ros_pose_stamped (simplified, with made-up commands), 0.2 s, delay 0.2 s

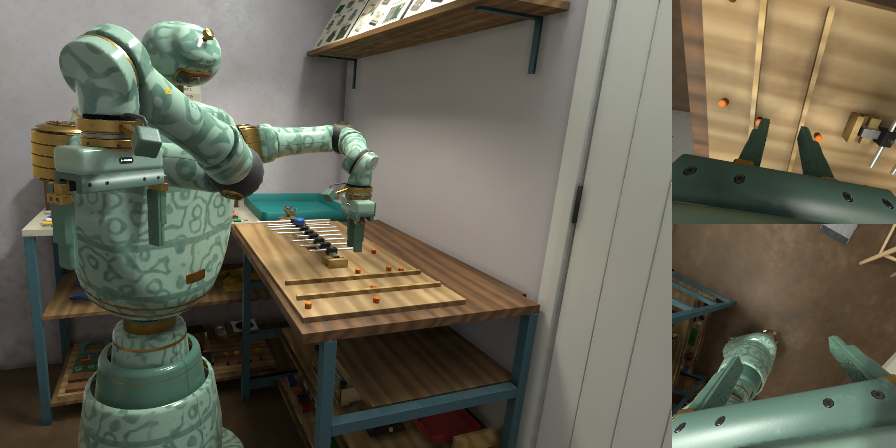R 412 -390 271, 0 0 -100, 0 -100 0, 110. L 426 279 126, 0 0 -100, -73 69 1, 37. Base. Camera 892 -747 440, -44 87 -23, 88 46 6
right_pose: {position: {x: 0.4117, y: -0.3897, z: 0.2711}, orientation: {x: 1.000, y: 0.000, z: 0.001, w: 0.001}}
right_gripper: {position: 0.1100}
left_pose: {position: {x: 0.4263, y: 0.2787, z: 0.1263}, orientation: {x: 0.396, y: -0.918, z: -0.003, w: 0.001}}
left_gripper: {position: 0.0370}
base: {forward: 0.0000, left: 0.0000, turn_left: 0.000}

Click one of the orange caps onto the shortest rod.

right_pose: {position: {x: 0.4118, y: -0.3898, z: 0.2710}, orientation: {x: 1.000, y: 0.000, z: 0.000, w: 0.000}}
left_pose: {position: {x: 0.4848, y: 0.2186, z: 0.1009}, orientation: {x: 0.386, y: -0.923, z: 0.001, w: 0.000}}
left_gripper: {position: 0.0300}
